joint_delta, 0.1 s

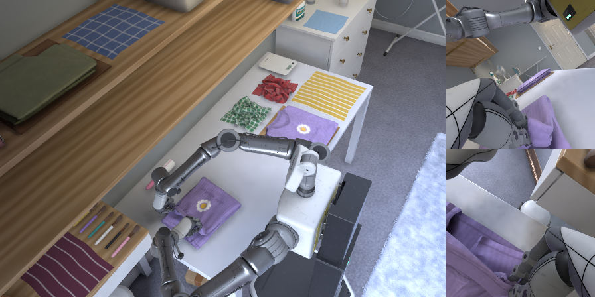R joints 107 5 -106 58 124 -56 -14, 658 151 71, -9 -44 -90, 21 87 -44, 0, tips 16 35 134, 25 50 134, 6 51 135, -12 51 132. L joints 43 72 -49 112 147 -54 -79, 483 182 71, -11 -54 -83, 11 83 -55, 0, tips 17 -44 135, 25 -57 136, 9 -57 136, -11 -52 131. Torso joints 583. Base. Camera -193 884 1685, 38 -55 -75, -86 -50 -7

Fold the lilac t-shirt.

R477462497449489497491500t505539481i493479489m499488493r500500500 L471487505465507477456500t507456474i494524487m496514492r500500500 B500500500
